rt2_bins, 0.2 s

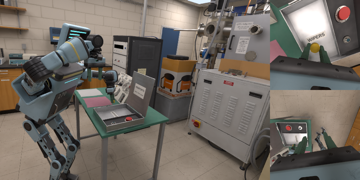R 468 -234 404, 0 0 -100, -56 -83 0, 56. L 463 121 133, 18 2 -98, 13 -99 0, 31. Base. Camera 846 -1036 625, -16 94 -30, 98 19 8

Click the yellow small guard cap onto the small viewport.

0 128 128 128 128 128 128 126 143 94 128 129 129 104 255 128 128 128
